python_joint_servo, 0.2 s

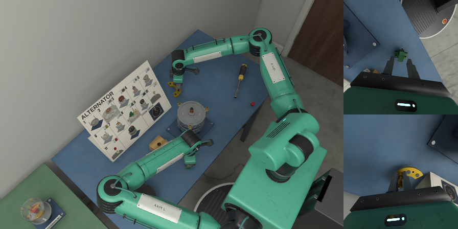R joints 101 45 -114 87 99 -74 8, 655 -313 62, 0 1 -100, -52 85 0, 13. L joints 98 18 -107 125 -92 74 -35, 378 9 59, 0 0 -100, -62 78 0, 36. Torso joints 584. Camera 146 429 1306, 30 -40 -87, -82 -58 -2
right.servo_j([1.759, 0.793, -1.988, 1.522, 1.721, -1.290, 0.135])
right.gripper.move(0.013)
left.servo_j([1.713, 0.317, -1.868, 2.184, -1.607, 1.289, -0.616])
left.gripper.move(0.036)
torso.move(0.584)

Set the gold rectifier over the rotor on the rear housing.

right.servo_j([1.823, 0.800, -1.978, 1.552, 1.755, -1.346, 0.043])
right.gripper.move(0.000)
